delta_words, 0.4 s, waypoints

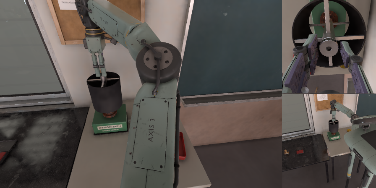R -175 265 546, 0 100 0, -5 0 100, 39. Base. Camera 615, 0 59 81, 100 0 0

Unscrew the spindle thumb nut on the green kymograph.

R right 0 cw 16 close 20 B500500500
